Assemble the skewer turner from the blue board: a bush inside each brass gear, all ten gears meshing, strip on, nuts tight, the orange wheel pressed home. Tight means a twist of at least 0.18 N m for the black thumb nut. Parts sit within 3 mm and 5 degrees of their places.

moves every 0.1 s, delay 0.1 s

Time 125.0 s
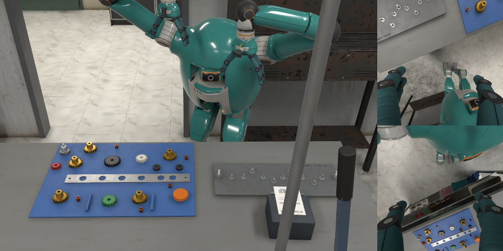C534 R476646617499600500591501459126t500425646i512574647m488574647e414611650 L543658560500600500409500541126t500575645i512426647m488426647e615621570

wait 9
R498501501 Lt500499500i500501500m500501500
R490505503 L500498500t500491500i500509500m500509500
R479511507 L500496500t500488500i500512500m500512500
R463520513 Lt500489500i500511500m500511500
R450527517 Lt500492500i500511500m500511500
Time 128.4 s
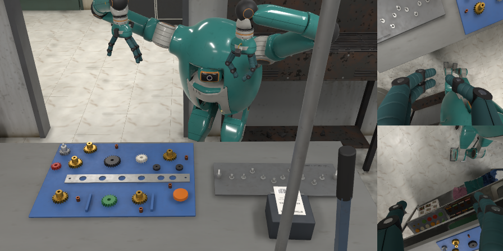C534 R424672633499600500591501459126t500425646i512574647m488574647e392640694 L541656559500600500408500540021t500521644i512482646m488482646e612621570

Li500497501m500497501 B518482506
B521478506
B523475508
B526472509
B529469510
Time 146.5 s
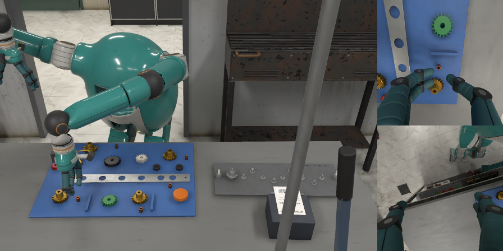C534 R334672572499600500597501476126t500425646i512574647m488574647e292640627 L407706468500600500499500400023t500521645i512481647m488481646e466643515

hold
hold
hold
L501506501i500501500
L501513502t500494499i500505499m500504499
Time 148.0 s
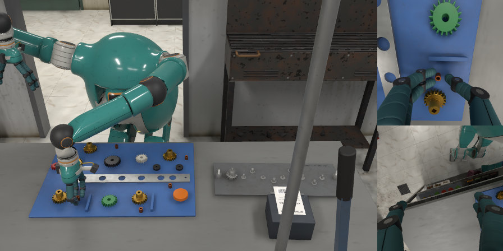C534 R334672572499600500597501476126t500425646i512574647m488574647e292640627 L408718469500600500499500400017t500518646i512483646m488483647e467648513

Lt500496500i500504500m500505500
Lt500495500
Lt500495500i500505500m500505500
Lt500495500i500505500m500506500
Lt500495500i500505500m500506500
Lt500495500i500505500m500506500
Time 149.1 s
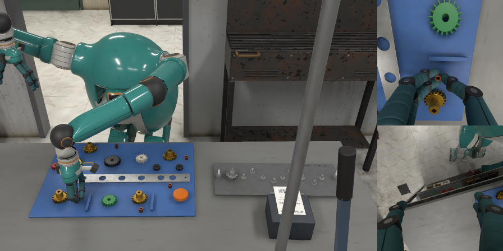C534 R334672572499600500597501476126t500425646i512574647m488574647e292640627 L408718469500600500499500400000t500509646i512490647m488494646e467648513

hold
hold
L500491500
L502480500
L510466502
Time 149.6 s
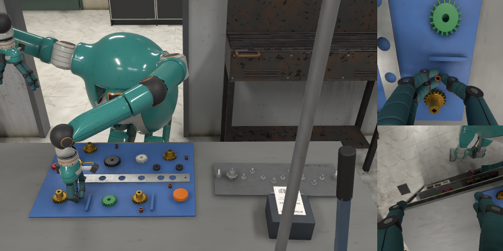C534 R334672572499600500597501476126t500425646i512574647m488574647e292640627 L408715469500600500499500400000t500509645i512490647m488493646e468646513

L522460505e523474504
L542470508500501500500e544473505
L559488511501502500500e561481506
L568498513501502500500
L570500514501502500500
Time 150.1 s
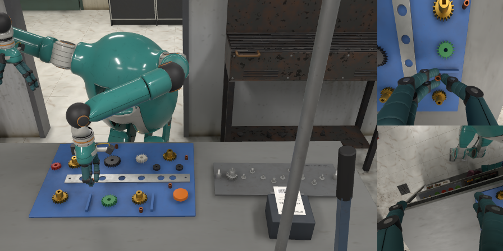C534 R334672572499600500597501476126t500425646i512574647m488574647e292640627 L428701472500600500497500400000t500509645i512490647m488493646e493634517

L567500514501503500500
L566500513
L567501513501502500500
L568501513501502500500e551502530
L568500513501502500500
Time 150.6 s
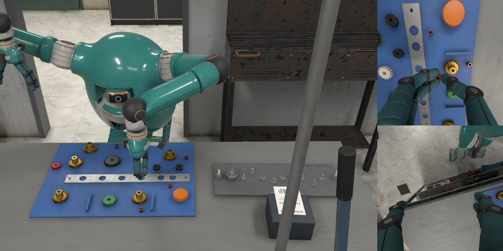C534 R334672572499600500597501476126t500425646i512574647m488574647e292640627 L465702479499600500493500400000t500509645i512490647m488493646e526635530

L567499513500503500500
L567500512500503499500
L566501512501502499500
L568501512501502499500
L568500512500502500500
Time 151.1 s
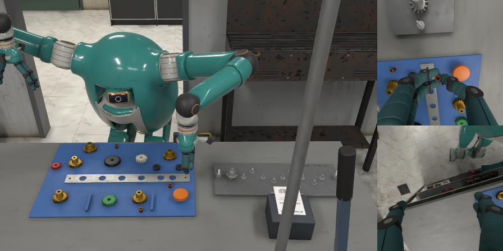C534 R334672572499600500597501476126t500425646i512574647m488574647e292640627 L503701486500600500489500401000t500509645i512490647m488493646e547641550

L567500511500502500500
L566502511500502499500
L561507511
L553514510500501499500
L531518505e506507512
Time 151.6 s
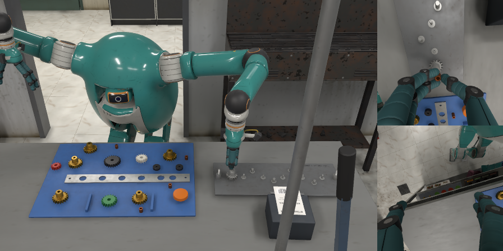C534 R334672572499600500597501476126t500425646i512574647m488574647e292640627 L538703493500600500486500401000t500509645i512490647m488493646e556646566

L511519502500500500500
L500512499
hold
L499500500
hold
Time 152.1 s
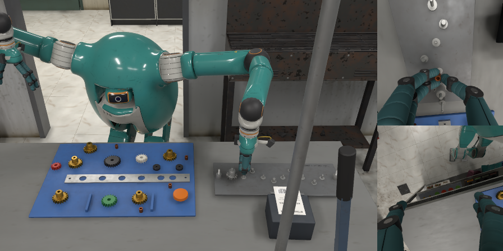C534 R334672572499600500597501476126t500425646i512574647m488574647e292640627 L543710494500600500485500401000t500509645i512490647m488493646e557648567

hold
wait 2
L500501499500500499500
L499503499500500498500
L499505498501500497500
L499506499
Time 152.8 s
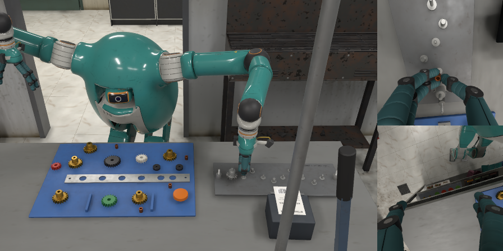C534 R334672572499600500597501476126t500425646i512574647m488574647e292640627 L543711493502600501485501401000t500509645i512490647m488493646e557647566

L500506500
L500506500
L500506500
L500506500
L500506500
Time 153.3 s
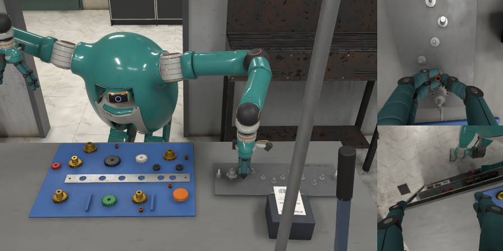C534 R334672572499600500597501476126t500425646i512574647m488574647e292640627 L543714493503600501485501401000t500509645i512490647m488493646e556647566

L500505500
L500504500
L500500500
hold
hold
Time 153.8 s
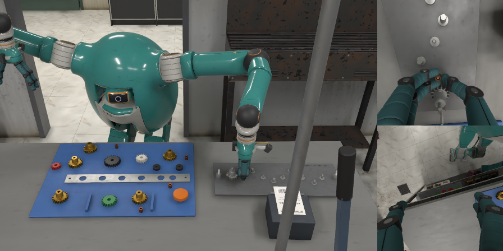C534 R334672572499600500597501476126t500425646i512574647m488574647e292640627 L543715493503600501485501401000t500509645i512490646m488493646e556647565

hold
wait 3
Lt500499500i500501500
Lt500501500i500499500
Lt500502500i500498500m500498500
Lt500503500i500497500m500496500
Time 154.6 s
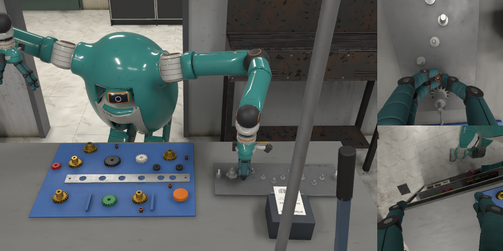C534 R334672572499600500597501476126t500425646i512574647m488574647e292640627 L543715493503600501485501401001t500510646i512490647m488493646e556647565

Lt500504500i500496500m500495500
Lt500509500i500490500m500487500
Lt500510500i500490500m500488500
Li500494500
hold
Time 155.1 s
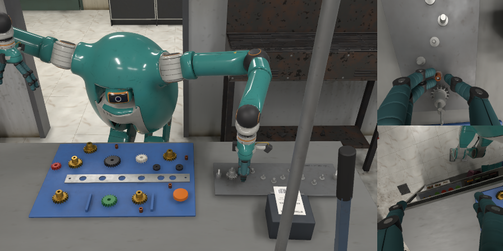C534 R334672572499600500597501476126t500425646i512574647m488574647e292640627 L543715493503600501485501401022t500520646i512480647m488481646e556647565

hold
L500494500
L500485500
L492473498
L481462497500501500500
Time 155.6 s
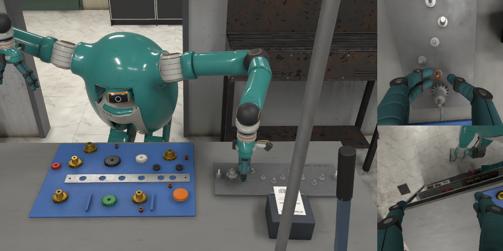C534 R334672572499600500597501476126t500425646i512574647m488574647e292640627 L543711493503600501486501401026t500522646i512479647m488479646e556647566

L462468494500502500500
L445485492500502500500
L436497491501503500500
L434500491501504500500
L433500491500504501500e475486465
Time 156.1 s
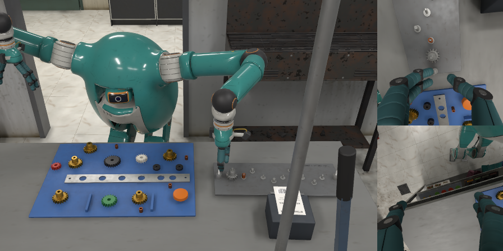C534 R334672572499600500597501476126t500425646i512574647m488574647e292640627 L517700489503600501481501402026t500522646i512479647m488479646e549642553

L433500491500503501500
L434499490500503501500
L434501490500504501500
L433500490500504501500e459489466
L433500490500504501500e454490467
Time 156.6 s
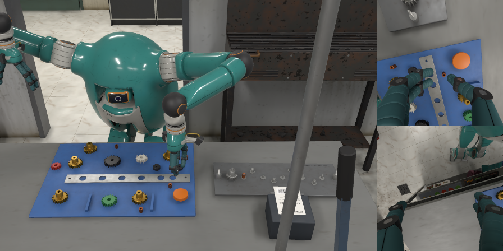C534 R334672572499600500597501476126t500425646i512574647m488574647e292640627 L480701484502600501474501403026t500522646i512479647m488479646e530636533

L433499490499504501500e452493470
L434500490499504501500e449495473
L435500490500503501500
L434500489500503501500
L433500489499504500500
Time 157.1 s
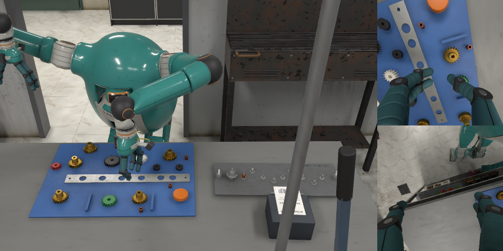C534 R334672572499600500597501476126t500425646i512574647m488574647e292640627 L444701478501600501468501405026t500522646i512479647m488479646e501634519

L433500489499504500500
L432499489499504501500
L434500489499503501500
L440501490499502501500
L448504491499502500500
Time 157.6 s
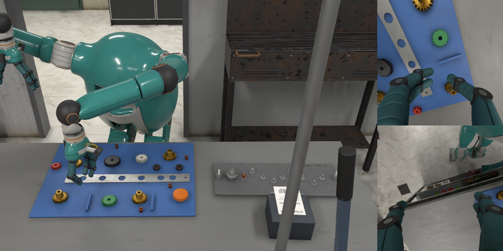C534 R334672572499600500597501476126t500425646i512574647m488574647e292640627 L408701473501600501462501408026t500522646i512479647m488479646e466640515

L457507493
L476513496
L492515498
L500509498499500501500
L500503499
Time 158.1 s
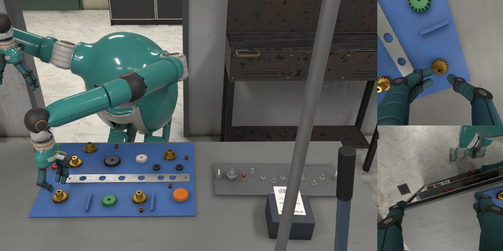C534 R334672572499600500597501476126t500425646i512574647m488574647e292640627 L393707471501600501460501408026t500522646i512479647m488479646e450648518

hold
hold
hold
hold
L501504500
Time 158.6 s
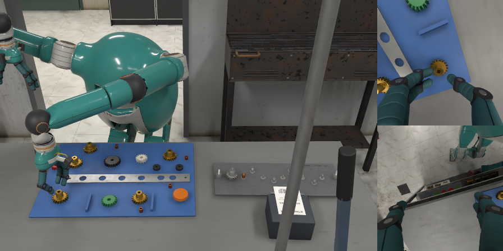C534 R334672572499600500597501476126t500425646i512574647m488574647e292640627 L393707471500600501460501408026t500522646i512479647m488479646e451648518

L501508501
L501512501499500500500
L501513501
L500512500
L500510500
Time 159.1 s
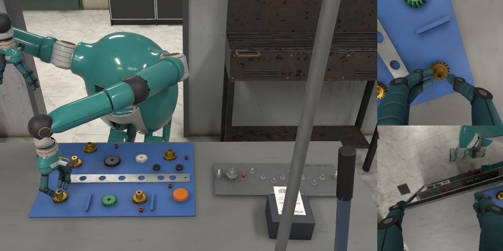C534 R334672572499600500597501476126t500425646i512574647m488574647e292640627 L393712471500600499461500408026t500522646i512479647m488479646e453649517

L500507500
L500504500
L500502500
hold
hold
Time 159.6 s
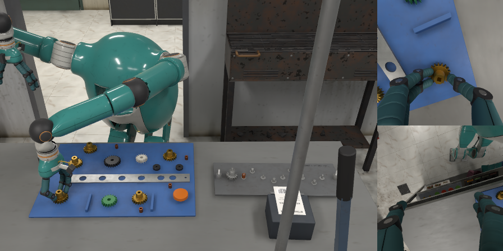C534 R334672572499600500597501476126t500425646i512574647m488574647e292640627 L393715471500600499460500408026t500522646i512479647m488479646e453651517

hold
Lt500495500i500505500m500508500
Lm500510500
Lt500495500i500505500m500504500
Lt500495500i500505500m500505500
Lt500499500i500501500m500501500
Lt500494497i500505498m500505498
Lt500488494i500509496m500509496
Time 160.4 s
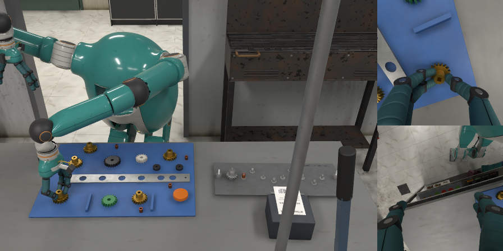C534 R334672572499600500597501476126t500425646i512574647m488574647e292640627 L393715471500600499460500408015t500517646i512484647m488486647e453650517

Lt500484493i500512495m500512495
hold
hold
L500491500
L501480501i500512496
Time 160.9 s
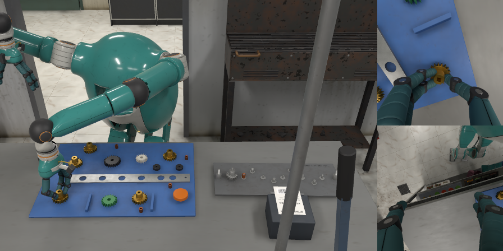C534 R334672572499600500597501476126t500425646i512574647m488574647e292640627 L393714471500600500460500408011t500515645i512485646m488487646e453650517

L509464502500499500500e509476502
L520457503
L539467506500498500500
L555486509501497500500
L565497510501496500500
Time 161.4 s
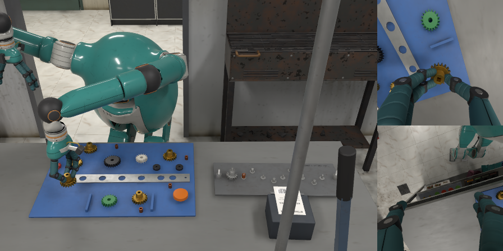C534 R334672572499600500597501476126t500425646i512574647m488574647e292640627 L408698473500600499463499407011t500515645i512485646m488487646e471637516

L568500511501496500500
L569500512501496500500
L568500512501496500500e565493515
L569500512501496500500e562495520
L568500511501496500500e559500523
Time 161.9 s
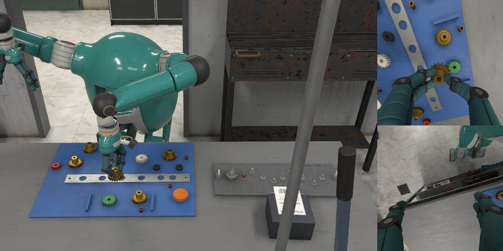C534 R334672572499600500597501476126t500425646i512574647m488574647e292640627 L445698479500600499470499405011t500515645i512485646m488487646e508632522

L568500511501497500500e556504526
L567500511501497500500e552506529
L567500511501496500500e548508532
L567500510500496500500e544509535
L567500510500496499500
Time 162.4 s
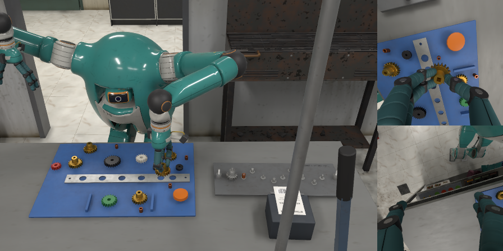C534 R334672572499600500597501476126t500425646i512574647m488574647e292640627 L482698485499600499477499403011t500515645i512485646m488487646e536636538

L568499510500496499500
L568500510501496500500
L567500510501496500500
L567500510500497499500
L567500510500497499500
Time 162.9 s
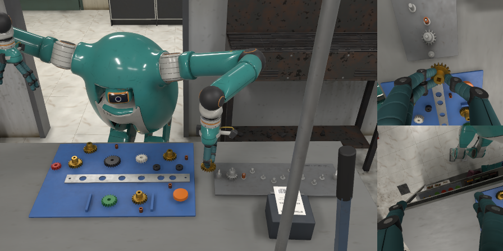C534 R334672572499600500597501476126t500425646i512574647m488574647e292640627 L520698490499600499484499401011t500515645i512485646m488487646e553644558

L563505509
L556511508500498500500
L535517505
L513519502
L501513500
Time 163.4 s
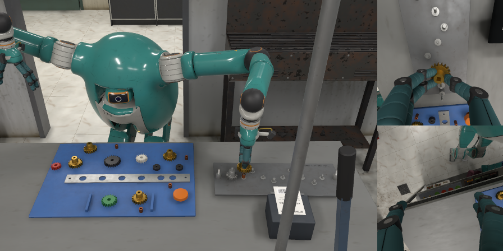C534 R334672572499600500597501476126t500425646i512574647m488574647e292640627 L543705494499600500487500401011t500515645i512486646m488487646e557647568

hold
hold
hold
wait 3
L501500499500501501500
L503501499501502506500
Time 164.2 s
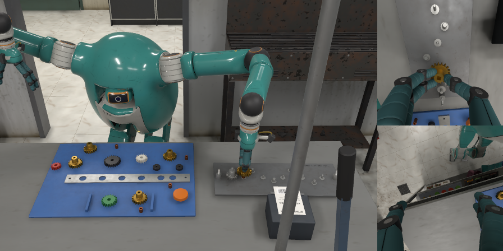C534 R334672572499600500597501476126t500425646i512574647m488574647e292640627 L543706494499600500486500401011t500515645i512486646m488487646e557647568

L505502499502503508500
L503503499
L500503500
L497502500
L496502500500500498500
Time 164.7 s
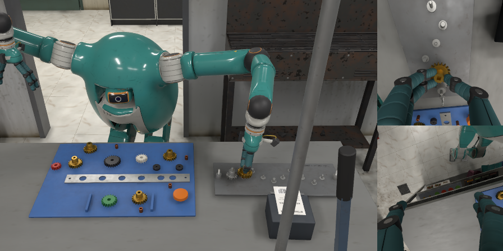C534 R334672572499600500597501476126t500425646i512574647m488574647e292640627 L544707494492600501483500401011t500515645i512486646m488487646e557647567

L496503500500500493500
L497503500500500491500t500487495i500512495
L498503501500500493500
L499503501500500496500
L500504500
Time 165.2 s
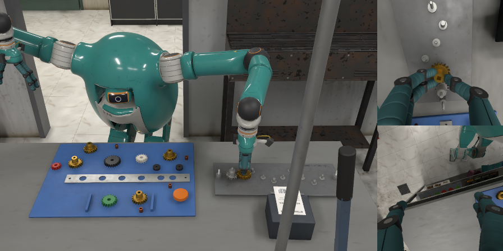C534 R334672572499600500597501476126t500425646i512574647m488574647e292640627 L543709494503600502484502401011t500515645i512486646m488487646e556646566

L500505500
L500506500
L500505500
L500505500
hold
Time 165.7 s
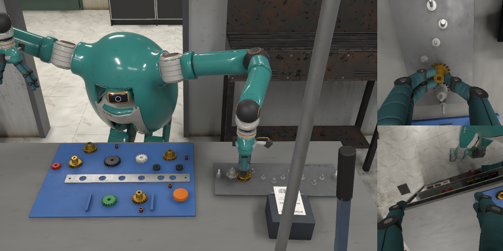C534 R334672572499600500597501476126t500425646i512574647m488574647e292640627 L543711494504600501484502401011t500515645i512486646m488488645e556646566

hold
L501500500
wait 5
L500501500t500492497i500507497m500506498
Lt500499500i500501500m500501500
Lt500501500i500499500m500499500
Lt500502500i500498500m500497500
Lt500503500i500496500m500496500
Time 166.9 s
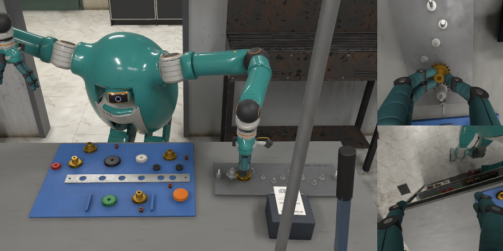C534 R334672572499600500597501476126t500425646i512574647m488574647e292640627 L543711494504600502484502401015t500517645i512484646m488486646e556646566

L500501500t500506500i500494500m500493500
Lt500515500i500484500m500483500
Lt500517500i500483500m500482500
hold
Lm500493500
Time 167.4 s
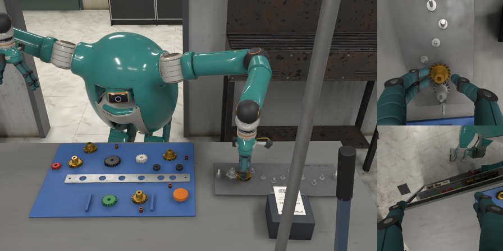C534 R334672572499600500597501476126t500425646i512574647m488574647e292640627 L543711494504600502484502401049t500534645i512467646m488468646e556646566

hold
hold
L500497500
L500488500
L493480498
L475476494500501500500
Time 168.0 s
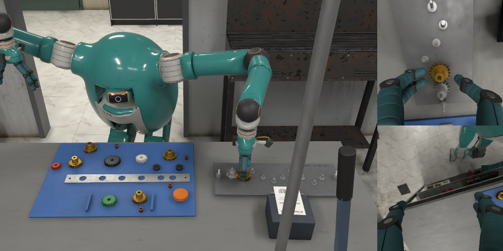C534 R334672572499600500597501476126t500425646i512574647m488574647e292640627 L543708493503600502484502401054t500536645i512465646m488466646e556646566

L457479490500503500500
L443489487500504500500
L435497486500504500500
L434500485500504501500
L434500485500505501500e474491463
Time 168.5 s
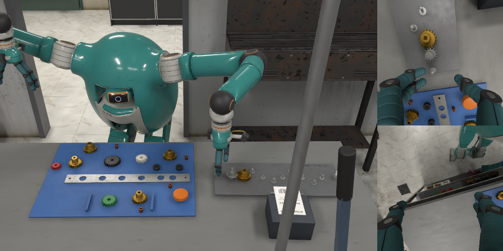C534 R334672572499600500597501476126t500425646i512574647m488574647e292640627 L515701487504600501478502402054t500536645i512465646m488466646e548643550

L435500485500505501500e470491463
L434499484499505501500e465490463
L435500484499505501500
L434500484499505501500
L435501485500505501500
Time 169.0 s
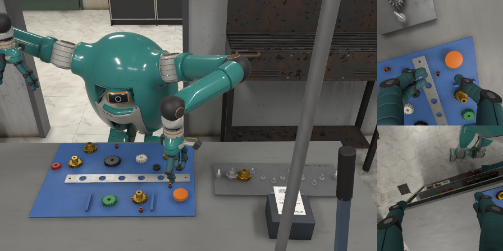C534 R334672572499600500597501476126t500425646i512574647m488574647e292640627 L479701479502600500469501405054t500536645i512465646m488466646e528639530

L434500484500505501500
L434499484499504501500e447498474
L436501484499504501500e446499479
L439503485499504501500
L450509488499503501500
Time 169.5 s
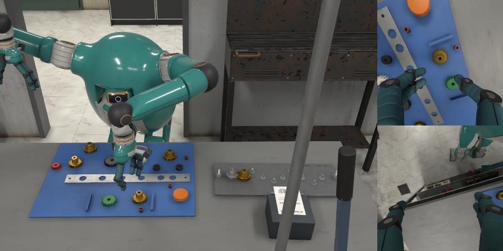C534 R334672572499600500597501476126t500425646i512574647m488574647e292640627 L443701470501600500461501408054t500536645i512465646m488466646e499639516

L472515493
L492515497
hold
hold
L500500500
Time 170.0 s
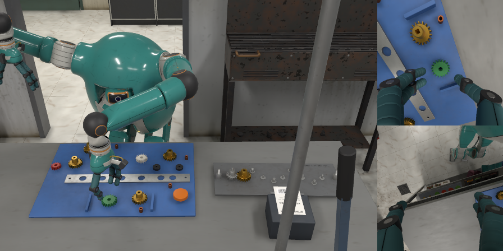C534 R334672572499600500597501476126t500425646i512574647m488574647e292640627 L433707468500600500459500409054t500536645i512465646m488466646e492642514

hold
hold
hold
L500506500
L499512499501500500500
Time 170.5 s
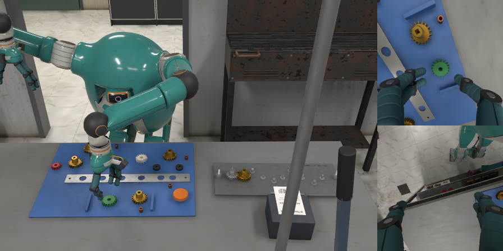C534 R334672572499600500597501476126t500425646i512574647m488574647e292640627 L433708468500600499459499409054t500536645i512465646m488466646e492643514

L499517499
L499518499
L500517499
L500514500
L500510500
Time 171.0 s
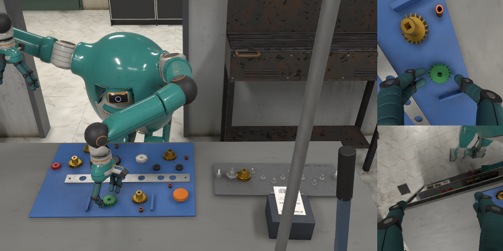C534 R334672572499600500597501476126t500425646i512574647m488574647e292640627 L433717467500600500459500409054t500536645i512465646m488466646e491647512

L500506500
hold
hold
Lt500495500i500505500m500504500
L500502500
Lt500495500
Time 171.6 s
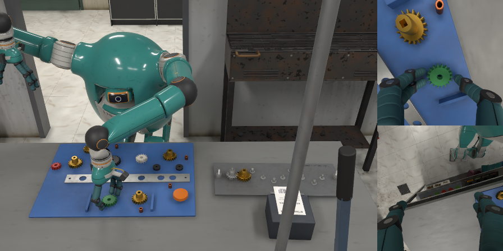C534 R334672572499600500597501476126t500425646i512574647m488574647e292640627 L432718467500600500459500409049t500534645i512467646m488467646e491648512

Lt500495500i500504500m500504500
Lt500495500i500504500m500504500
Lt500495500i500504500
Lt500501500i500500501m500504501
Lt500498499i500501500m500500501
Lt500494499i500503500m500503500
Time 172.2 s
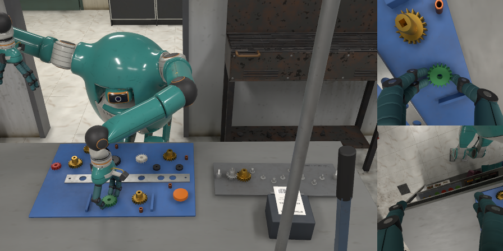C534 R334672572499600500597501476126t500425646i512574647m488574647e292640627 L432718467500600500459500409044t500531646i512469647m488471647e491648512

Lt500490498i500505499m500504499
Lt500490498i500506499m500505499
Lt500490498i500508499m500507499
Li500509499m500506499
Li500508499
